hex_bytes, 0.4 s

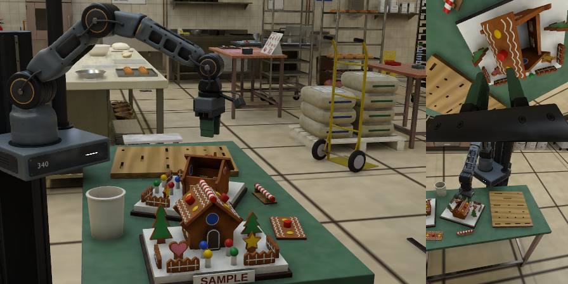R -3 356 1529, 1 100 -1, -41 0 -91, 31. Base. Camera 559, 0 25 97, 100 -1 0

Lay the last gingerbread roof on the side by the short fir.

800800800800800800AC48778007FB
